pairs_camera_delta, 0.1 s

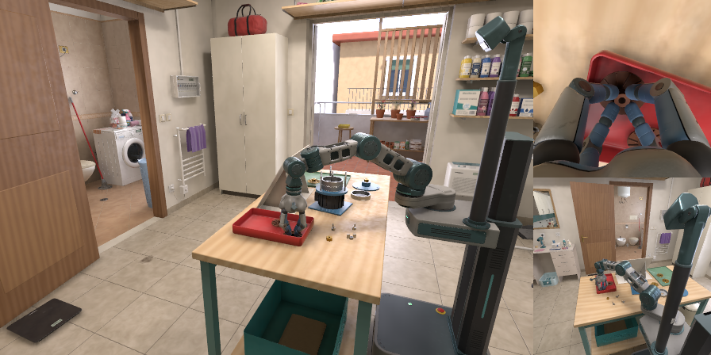R 104 211 1183, 1 96 29, -66 -22 72, 20, tips 0 -20 157, 20 0 157, 0 19 157, -19 0 157. Base. Camera 585, -1 -96 -29

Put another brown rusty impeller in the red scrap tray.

position x=+0 y=+1 z=+0 rotation rx=+0.0 ry=+0.0 rz=-0.1 grip=+8 thumb thumb_x=+0 thumb_y=-4 thumb_z=+0 index index_x=+3 index_y=+0 index_z=+0 middle middle_x=+0 middle_y=+4 middle_z=+0 ring ring_x=-3 ring_y=+0 ring_z=+0 | base forward=+0 left=+0 turn_left=+0.0
